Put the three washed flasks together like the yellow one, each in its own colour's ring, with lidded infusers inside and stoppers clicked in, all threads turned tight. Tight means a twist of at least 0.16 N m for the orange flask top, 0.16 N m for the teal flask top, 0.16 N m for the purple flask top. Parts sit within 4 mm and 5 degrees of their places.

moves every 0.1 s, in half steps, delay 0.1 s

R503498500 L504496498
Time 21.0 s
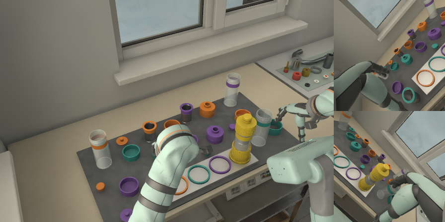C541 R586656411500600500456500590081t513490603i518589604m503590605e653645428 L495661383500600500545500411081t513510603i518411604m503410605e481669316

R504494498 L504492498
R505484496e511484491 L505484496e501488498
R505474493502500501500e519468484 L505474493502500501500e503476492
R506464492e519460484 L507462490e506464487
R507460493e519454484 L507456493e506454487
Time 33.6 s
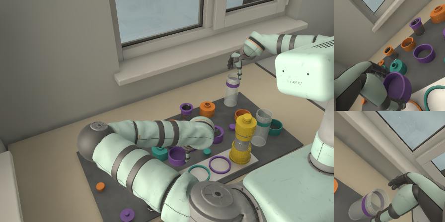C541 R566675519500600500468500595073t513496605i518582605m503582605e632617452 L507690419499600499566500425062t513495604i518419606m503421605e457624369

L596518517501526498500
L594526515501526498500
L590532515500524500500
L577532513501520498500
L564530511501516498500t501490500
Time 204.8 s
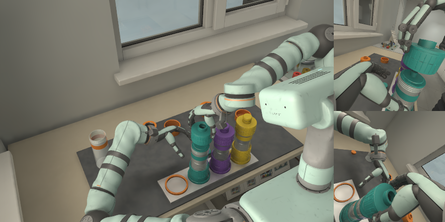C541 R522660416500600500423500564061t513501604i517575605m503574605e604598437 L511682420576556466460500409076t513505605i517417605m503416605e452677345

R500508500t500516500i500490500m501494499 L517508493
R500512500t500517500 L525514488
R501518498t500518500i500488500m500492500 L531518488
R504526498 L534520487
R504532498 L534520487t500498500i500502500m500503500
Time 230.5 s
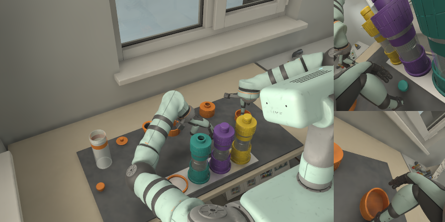C541 R575705493500600500537500593081t512492604i518586605m503587606e630625454 L527703445503599486402500478046t513490604i517432606m504431605e477676383

R500496497500500500500 L525526486518520503500
L516510487513514502500
L509498491510510500500
L502488494507508500500
L498486496504506501500
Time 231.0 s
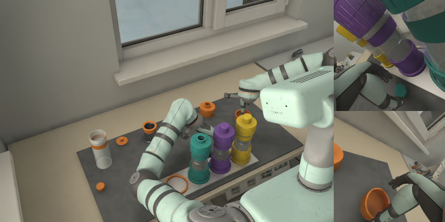C541 R575705493500600500537500593081t512492604i518586605m503587606e630625454 L532707443500600499400500493046t513490604i517432606m504431605e479683381

hold
hold
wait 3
R498496496 L498498496
hold
hold
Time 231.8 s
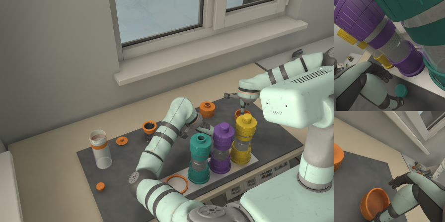C541 R575705493500600500537500593081t512492604i518586605m503587606e630625454 L531706443500600500400500495046t513490604i517432606m504431605e479682381

hold
L502504497
L505512496t500497500i500503500m500502500
L505520496t500495500i500505500m500505500
L502524497t500495500
L500520497t500495500i500506500m500505500
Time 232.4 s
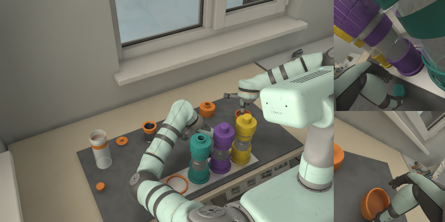C541 R575705493500600500537500593081t512492604i518586605m503587606e630625454 L532709442500600500400500495042t513488604i517434606m504433605e479684380

L500514497t500496500i500506500m500505500
L500508497t500496500i500506500m500505500
L500504497t500496500i500506500m500505500
Lt499496500i500506500m500504500
Lt499501500i500501500m500504500
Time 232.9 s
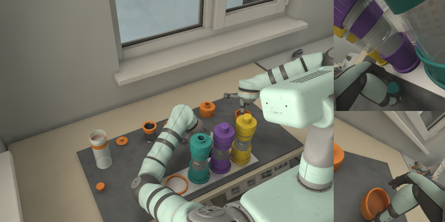C541 R575705493500600500537500593081t512492604i518586605m503587606e630625454 L532714442500600500400500495028t513482605i517442606m504441605e480686379

R500498497 Lm500505500
Lt500501500
Lt501494499i500505499m500499500
Lt501490498i500507498m500499499
L500494497t500493499i500505499
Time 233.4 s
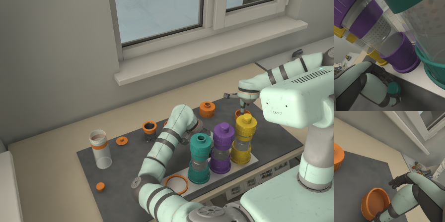C541 R575705493500600500537500593081t512492604i518586605m503587606e630625454 L532714442500600500400500495026t513483605i517444606m504445605e480686380

L500484497t500494499m500501499
L500470497t501493499i500505499
L492452494i500506499m500502500e491480509
L479436492500498500500
L457430484500492500500t501492499
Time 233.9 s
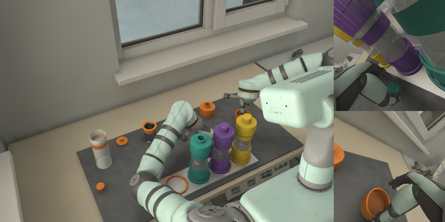C541 R575705493500600500537500593081t512492604i518586605m503587606e630625454 L531708442499600500400500495025t513481604i518444606m504444605e479683380

L436428477500484500500i499507498
L422430472498478499500t501491498m500502499
L419432469498472499500t501490498i499508498
L424432466500470500500
L429428462500468500500
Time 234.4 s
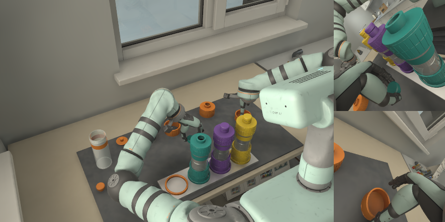C541 R574705493500600500537500593081t512492604i518586605m503587606e630625454 L514689436500600500403500478024t513481604i517445606m503444605e464672372

L444422461498466499500e457458453
L464416457500468500500
L492416455500468500500
L518420457498470499500
L546432459498472499500
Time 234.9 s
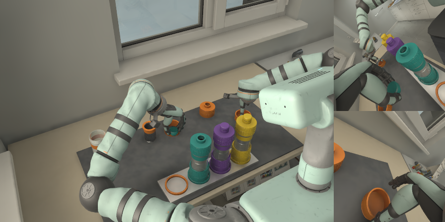C541 R574705492500600500537500593081t512492604i518586605m503587606e630625454 L502668426500600501414500448024t513481604i517445606m503444605e452659359

L565446463500472500500
L574470469500474500500
L573492476498478499500e511478523
L553504484498484499500e509496521
L529512491501492498500e506506512
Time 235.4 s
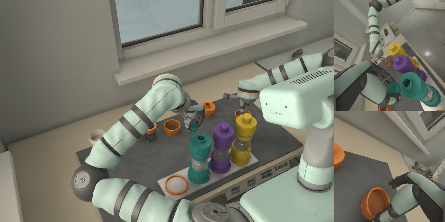C541 R575705492500600500537500593081t512492604i518586605m503587606e630625454 L518657416499600500430500428024t513481604i517445606m503444605e452646359

L511510495501496498500
hold
hold
L502496497
hold
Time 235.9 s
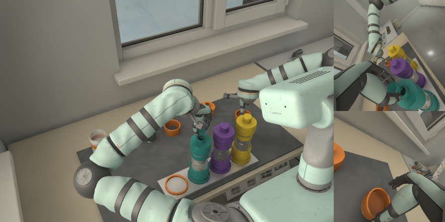C541 R574705492500600500537500593081t512492604i518586605m503587606e630625454 L522659416500600500434500425024t513481604i517445606m503444605e452647360

L504502498500500497500
L504508498501500496500
L504512498
L502516497
L501516498
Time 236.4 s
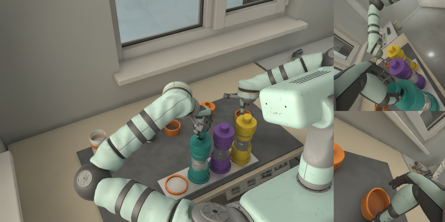C541 R574705493500600500537500593081t512492604i518586605m503587606e630625454 L522661415502600501434502425024t513481604i517445606m503444605e452649360

L501514498
L502510497
L501506496
hold
L501498498
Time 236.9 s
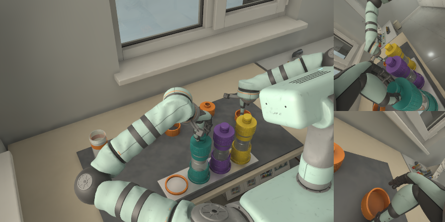C541 R574705493500600500537500593081t512492604i518586605m503587606e630625454 L523665415502600501434502425024t513481604i517445606m503444605e452652359

hold
hold
Lt501485496i500511496m500503499
L501500498t503471489i499520491m500508497
L501504498t506457478i499530485m501514494
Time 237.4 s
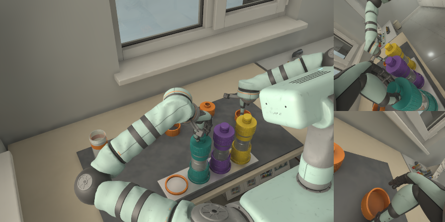C541 R574705493500600500537500593081t512492604i518586605m503587606e630625454 L523665415502600501434502425023t512480604i518445606m503444605e452652359

L500508497t507455475i499532483m501515494
L500512497m501515494
L501518498i499532483
L500520500t507456474
L500522500m500516493
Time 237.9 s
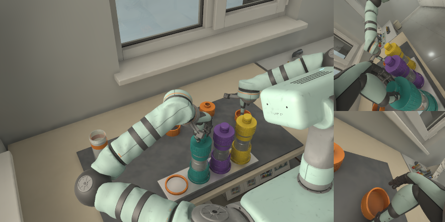C541 R575705492500600500537500593081t512492604i518586605m503587606e630625454 L523666415502600501434502425021t512479604i518445605m504445604e452653359

hold
L498522499
hold
L500520500
L500512500
L498504499
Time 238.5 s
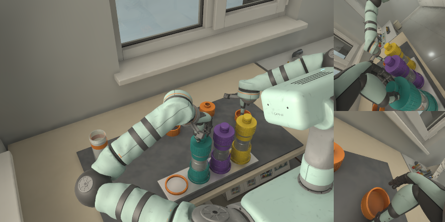C541 R575705492500600500537500593081t512492604i518586605m503587606e630625454 L523666415502600501434502425021t512478604i518445605m502445604e452653359

L498498499
L501492498
L501488498
L502484497
hold
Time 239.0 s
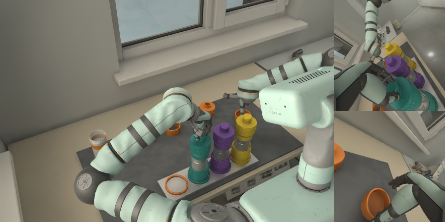C541 R574705493500600500537500593081t512492604i518586605m503587606e630625454 L522665416502600501434502425021t512479604i518445605m502445605e452651359

hold
hold
hold
R500504500 L501502498t506461480i499528487m501513495
R502512501t500503501i500498500m500498500 L501506498t505467486i499524490m501511496
R503520500t500505501i500496500m500496500 L500504497t504474491i499519493m501508497
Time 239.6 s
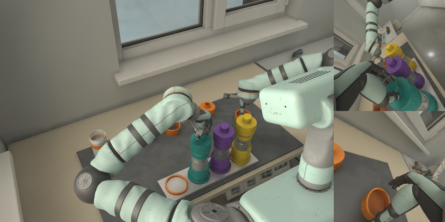C541 R574706493500600500537500593081t512492604i518586605m503587606e630625454 L523665415502600501434502425021t512479604i518445605m502445605e452651359

R503524500t500506500i500495500m500496500 Lt502483495i500513496m501506498
R501520498i500496500m500496500 Lt501494499i500505499m500502499
R501514498t500503500i500495500m500496500 Lt500499500i500499500m499500500
R501508498t500504500i500496500m500496500 Lt500500499m500499500
R501504498t500505500i500496500m500496500 Lt500500499i500498500m500498500
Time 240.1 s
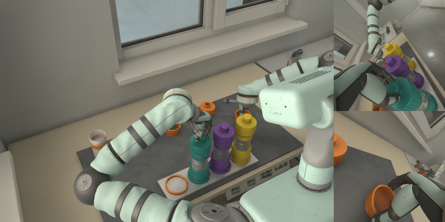C541 R575711493500600500537500593069t513498604i518579605m503581606e629629455 L522666415502600501434502425025t512481604i518444606m502444605e451652359

Ri500496500m500495500 Lt500501500i500498500m500497500
Rt500498500i500501500m500495500 Lt500505500i500495500m500494500
Rt500498500i500501500m500495500 Lt501509500i500490499m500489500
Rt500504500i500498500m500500499 Lt501507500m501492500
Rt500511500i500494500 Li500494500
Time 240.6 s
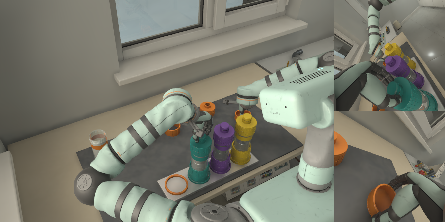C541 R575712493500600500537500593065t513499604i518577605m503575606e628629455 L522665415502600501434502425036t512486604i518438606m502437605e451651359

Rt500514500i500493500m500499499 Lt500501500
Rt500511500m500497500
Ri499492500m500495500
hold
R500494497t501510500 L501496498
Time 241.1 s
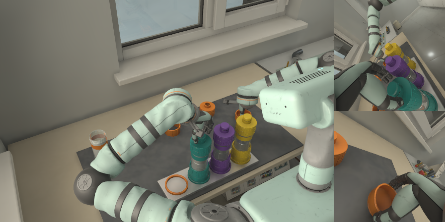C541 R575712493500600500537500593061t512502604i518576605m503577605e628629456 L522665415502600501434502425045t512490604i518432606m503432605e451651359

R500484497 L501488498
R500472497 L501476498e503496507
R495454494500498500500 L496466499
R489446492500496500500 L489464502
R492462494500496500500e510504503 L490474500
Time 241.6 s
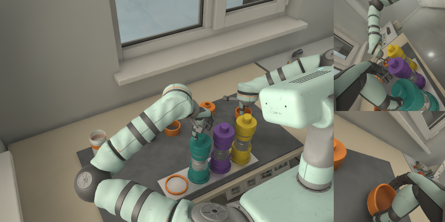C541 R574707493500600500536500593061t513502604i518576605m503576605e629626455 L522661416502600501433502425045t512490604i518432606m503432605e452649360

Re521538508 L497490498
Re517546510
R500498500e516548509
R484484491500498500500e500534507 L486492502t500505501i500495500m500494500
R456464479500494500500e472506505 L458486512t500511501i500489500m500489500
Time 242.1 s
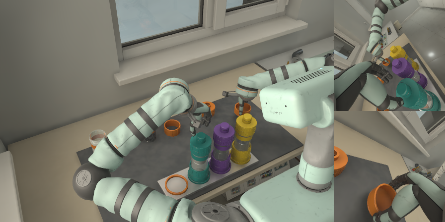C541 R573702492500600500535500594061t513502604i518576605m503576605e634632456 L521658416502600501434502425045t512490604i518432606m503432605e452647359

R430452468500488500500 L429484521t500515500i500484500m500484500
R415454462500486500500 L414492525500498500500t500513499i500487499m500486500
R411466456500486500500 L409500529
R411472456502486501500 L410504530500498503500
R412476455502486501500 L410510530
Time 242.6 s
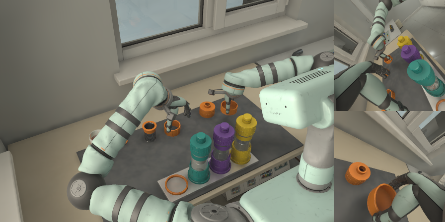C541 R554693484500600500525500597061t513502604i518576605m503576605e621630456 L502656423503600500434502425079t512506604i518415605m503414605e449649354

R413478453500484500500 L410512530500496503500i500499500
R411480452500484500500 L410516530
R414484449499484502500e425508481 L413518529500498503500
R415484447500484503500e427510478 L413522529500498503500
R416486446500484503500e425506471 L416524529
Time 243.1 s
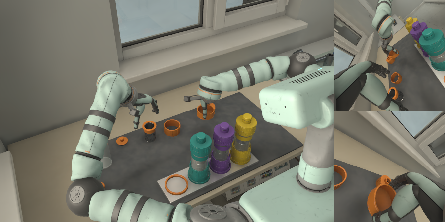C541 R529688471501600500511500599061t513502604i518576605m503576605e600628452 L476661431502600500436501424081t512507604i518413605m503413605e449652352

R418488442500482500500t499511500e428506466 L424526527500498503500
R421488439500482500500e431508463 L434528524
R424490434500484503500 L453526518500498503500
R429490430500484503500 L473520510
R433490425500482503500 L489510505500498503500
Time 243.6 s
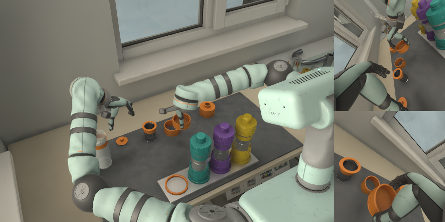C541 R505685455501600500495500600061t512502604i518576605m503576605e580629442 L456669438501600500437501423081t512507604i518413605m503413605e451655357

R435492422500482503500
R442496420500484500500
R449498413500484500500
R460502411499484502500e459516454
R474506408499484502500t501511500e468526465
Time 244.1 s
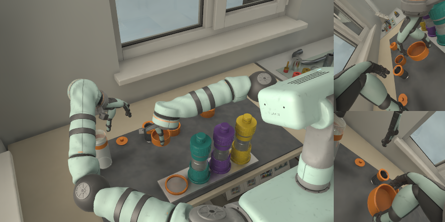C541 R487685433501600500479500598061t512502604i518576605m503576605e565630427 L454671439500600500437500422081t512507604i518413605m503413605e451656357

R495512413500486503500
R520516423500488503500
R544524438500488500500e510484507
R566534449498488499500e516484519
R573544463498488499500e521500529
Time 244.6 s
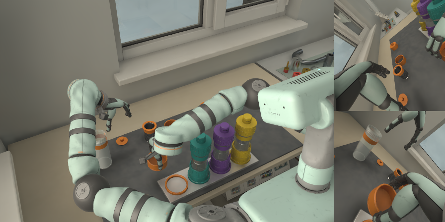C541 R488689411500600501466499594061t512502604i518576605m503576605e561630423 L454671439500600500437500422081t512507604i518413605m503413605e451656357

R567550479498488499500
R548546487498492499500 L503498500
R526536494498496499500
R511520498e498502499
Re498496496
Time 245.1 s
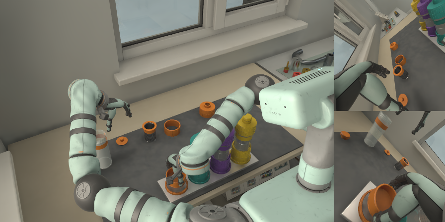C541 R501702405499600500458500591061t512502604i518576605m503576605e565633429 L454671439500600500437500422081t512507604i518413605m503413605e451656357

hold
hold
hold
hold
hold
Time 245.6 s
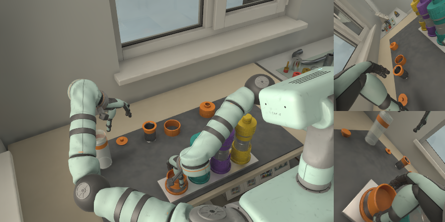C541 R502703405500600499458500591061t512502604i518576605m503576605e565632428 L454671439500600500437500422081t512507604i518413605m503413605e451656357

R503496502 L506494499
Rt502511500 L507494500
R504498501
hold
hold
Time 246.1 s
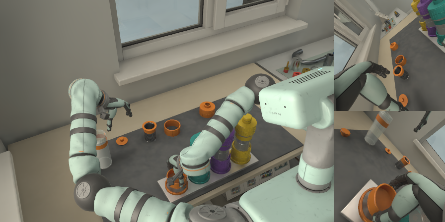C541 R502703405500600499458500591061t513502604i518576605m503576605e566632429 L455671439500600500437500422081t512507604i518413605m503413605e451656358

R502502497503500500500 L492498494500498500500t500497501i500504501m500503500
R502506497 L480498491500496500500t501495501m500501500
R502512497 L460502484500492500500t501491501i500506501m500502500
R501516498 L443506480500488500500t500499500i500499500
R503516500t499511500 L437512478500488500500t500497500i500502500m500502500
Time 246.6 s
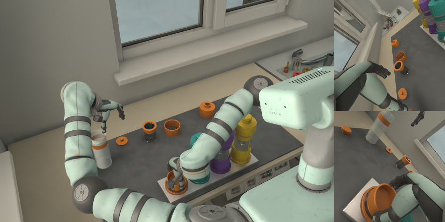C541 R502706405500600501458500591061t513502604i518576605m503576605e565633428 L447672437501600500441500419072t513501605i518418606m503415605e451656356

R503514500 L440514477500488503500t500503499i500499499
R503512500 L458510483500492503500
R503506500 L478506489t500503500
L492502494500498500500
Rt500508500i500495500m500497500
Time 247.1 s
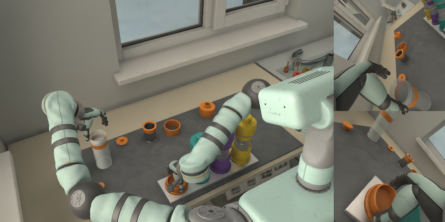C541 R502709405500600501458500591061t512502604i518576605m503576605e564636428 L435676433500600500447500415074t513504604i518417605m503417605e449656353

Rt500503500i500498500m500499500
Rt500499500i500501500m500501500
Rt500499500i500501500m500501500
Rt500498500i500502500m500502500
R503486500t500498500i500502500m500503500
R503470500t500494500i500506500m500506500
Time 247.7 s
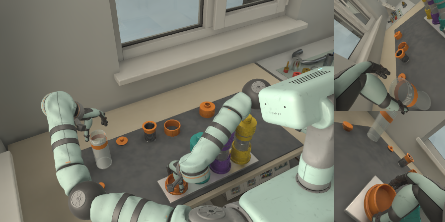C541 R502709405500600501458500591065t512500604i518577605m503578605e564636428 L435676433500600500447500415075t513504605i518417605m503417605e449656352

R499446504t500493500i500508500m500508500e508474503
R491428513t500499500i500501500m500501500e513470506
R477424533500498500500t500497500i500503500m500503500
R466428555500496500500m500502500
R464442572500494500500
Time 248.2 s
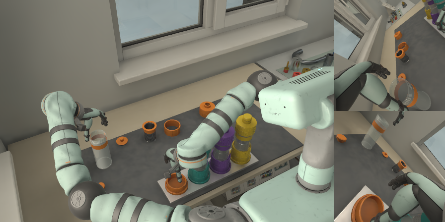C541 R499695409500600501457500590076t512495604i518583605m503583605e567628429 L435675433500600500447500415075t513504605i518417605m503417605e449656352

R466456586500492500500 L503496500
R475470598500490500500
R486482603500490503500
R497494605500490503500e526528536
R504504606502492501500e525538535
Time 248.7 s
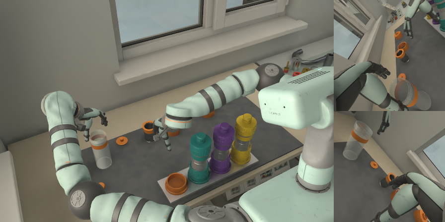C541 R490685433501600500450500587081t512492604i518586605m503586605e573626435 L435676433500600500447500415075t513504605i518417605m503417605e449656353

R513514602502490501500
R521522598500490503500
R528532596500492503500
R532540589502492501500
R531550574500492500500
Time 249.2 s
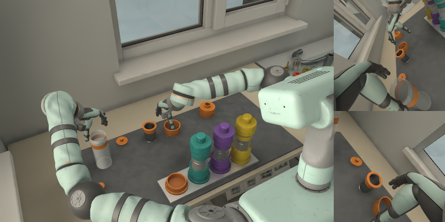C541 R493690462500600500443500582081t512492604i518586605m503586605e582636445 L435675433500600500447500415075t513504605i518417605m503417605e449656352

R525554555500492500500
R517544532
R510530514502498501500
R503514502 L502496497
hold
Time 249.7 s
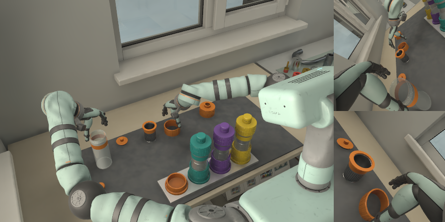C541 R499703475500600500438500579081t512492604i518586605m503586605e587645449 L435676433500600500447500415075t513504605i518417605m503417605e449656352

hold
R504496498
hold
R503502500
R503510500t500504500i500496500m500497500
R503520500t500506500i500494500m500495500
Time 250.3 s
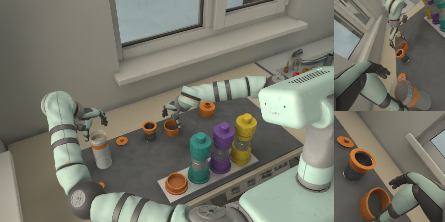C541 R499705475500600500438500579081t512492604i518586605m503586605e587646449 L435675433500600500447500415075t513504605i518417605m503417605e449656352

R503524500t500506500i500495500m500495500
R503520500t500506500i500495500m500495500
R504512498t500506500i500495500m500495500
R504506498t500506500i500495500m500495500
R504504498t500503500i500499500m500495500
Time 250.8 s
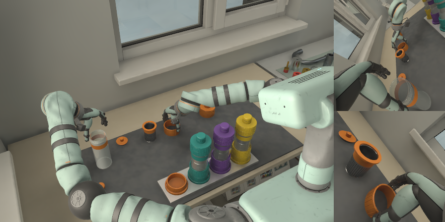C541 R498710476500600500438500579064t512501604i518577605m503578605e586649448 L435676433500600500447500415075t513504605i518417605m503417605e449656352

Rt500501500m500495500
Rt500504500i500497500m500499500
Rt501509500i500494500m500498500
Rt501513500i500492500m500497500
hold
Ri500491501m501496500
R503496500
R503486500
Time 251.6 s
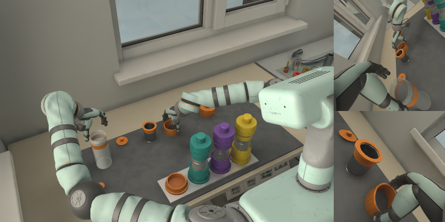C541 R499711476500600500438500579061t513503604i518577605m503576605e586650448 L435675433500600500447500415075t513504605i518417605m503417605e449656352

R502472497
R501450491
R499430484
R494424464
R488426440e488460489
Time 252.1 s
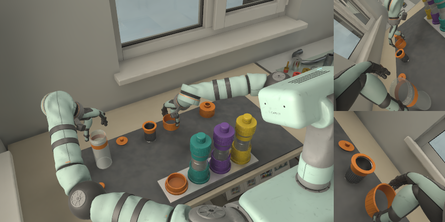C541 R498699473500600500438500579061t513502604i518576605m504576605e587643448 L435675433500600500447500415075t513504605i518417605m503417605e449656352

R487436422500502500500
R488448410498506499500
R492460404498508499500
R497470400500508500500
R502478396500508500500
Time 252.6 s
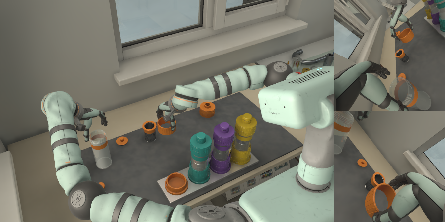C541 R494685450500600500442500581061t513502604i518576605m504576605e582631444 L434676433500600500447500415075t513504605i518417605m503417605e449656352

R508486395498510499500
R515496396498510499500e471488472
R520506399499510502500
R526518401499508502500
R529530408498506499500
